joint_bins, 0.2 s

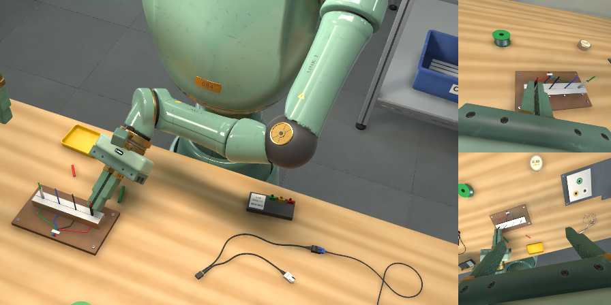R joints 99 48 -82 96 135 -123 91, 508 -260 276, 0 0 -100, 0 -100 0, 110. L joints 65 2 -106 95 31 -101 130, 468 -84 58, 81 -15 -57, -19 -98 -1, 4. Torso joints 325. Camera 946 325 914, -62 -21 -75, -39 92 8

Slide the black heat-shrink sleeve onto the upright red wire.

127 128 128 128 127 128 128 255 128 127 126 125 127 130 129 0 129
